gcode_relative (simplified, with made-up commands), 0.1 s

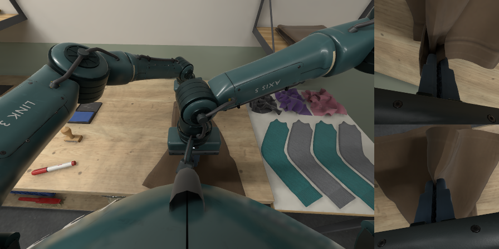R 301 -16 807, -1 0 -100, -1 100 0, 3. L 657 -28 738, 39 -21 -89, 10 98 -19, 3. Base. Head 0 49. Camera 107 -2 1184, 65 0 -76, 0 -100 0

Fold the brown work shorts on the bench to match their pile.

T1 G91 G1 X0.0 Y0.0 Z0.0 A0.0 B0.0 C0.0 S0.0
T2 G91 G1 X0.0 Y0.0 Z0.0 A0.0 B0.0 C0.0 S0.0
M100 (base) 0.0 -2.9 0.0
